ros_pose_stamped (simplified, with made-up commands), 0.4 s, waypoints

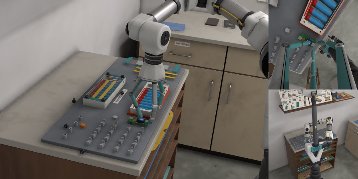R 441 -70 45, 0 0 -100, -100 -4 0, 38, tips 0 -25 199, 22 13 200, -22 13 200. Base. Camera 109 1169 757, 27 -86 -43, -94 -33 7
pose: {position: {x: 0.4413, y: -0.0705, z: 0.0453}, orientation: {x: 0.722, y: -0.692, z: 0.002, w: 0.000}}
gripper: {position: 0.0379}
thumb: {thumb_x: 0.0000, thumb_y: -0.0250, thumb_z: 0.1995}
index: {index_x: 0.0221, index_y: 0.0128, index_z: 0.1998}
middle: {middle_x: -0.0221, middle_y: 0.0127, middle_z: 0.1998}
base: {forward: 0.0000, left: 0.0000, turn_left: 0.000}

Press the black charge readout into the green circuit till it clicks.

pose: {position: {x: 0.4370, y: -0.0703, z: 0.0259}, orientation: {x: 0.719, y: -0.695, z: 0.001, w: 0.002}}
gripper: {position: 0.0378}
thumb: {thumb_x: 0.0000, thumb_y: -0.0251, thumb_z: 0.1995}
index: {index_x: 0.0222, index_y: 0.0128, index_z: 0.1998}
middle: {middle_x: -0.0227, middle_y: 0.0122, middle_z: 0.1997}
base: {forward: -0.0002, left: -0.0002, turn_left: 0.000}
